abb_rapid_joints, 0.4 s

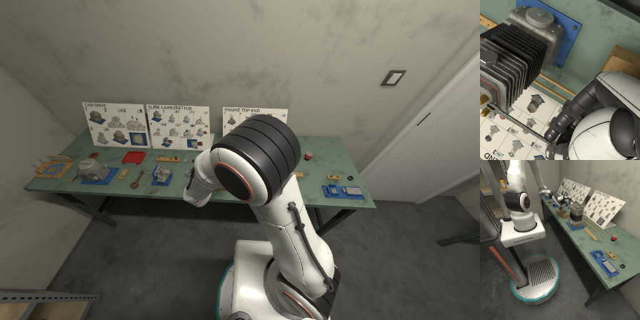R joints -54 24 128 -112 66 -53, 557 242 1025, 96 -21 16, 14 -10 -99, 0, tips 21 54 177, 34 74 179, 9 75 179, -14 61 80, -31 59 73. Torso joints 569. Base. Head 3 49. Camera 18 162 1632, 65 3 -76, 5 -100 0
MoveAbsJ [-54.4,24.3,128.4,-112.0,65.8,-53.3], vmax, fine, tool0;
g_MoveTo 0.0;
Set_thumb [21.2,53.9,177.2];
Set_index [33.5,74.4,178.6];
Set_middle [9.1,75.0,179.2];
Set_ring [-14.0,60.6,80.4];
Set_little [-30.6,58.6,73.3];
Set_torso [569.3];
Set_base [0.0,0.0,0.0];
Set_head [3.1,49.5];

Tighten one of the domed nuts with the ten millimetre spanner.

MoveAbsJ [-54.3,24.0,129.1,-112.4,65.8,-52.8], vmax, fine, tool0;
Set_thumb [22.0,63.9,174.2];
Set_index [32.5,70.1,177.1];
Set_middle [8.6,69.3,176.5];
Set_ring [-14.1,60.9,79.9];
Set_little [-30.0,58.6,73.4];
Set_base [0.0,-0.1,0.0];
Set_head [3.2,49.5];
